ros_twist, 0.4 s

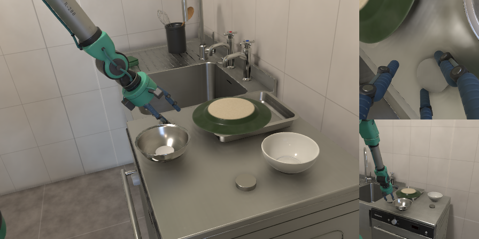R 765 32 962, 56 3 -83, -38 -88 -28, 69. Camera 368 -889 1519, 37 79 -49, 88 -47 -9

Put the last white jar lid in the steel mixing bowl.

twist: {linear: {x: -0.034, y: -0.062, z: 0.146}, angular: {x: 0.00, y: 0.00, z: -0.08}}
gripper: {position: 0.068}
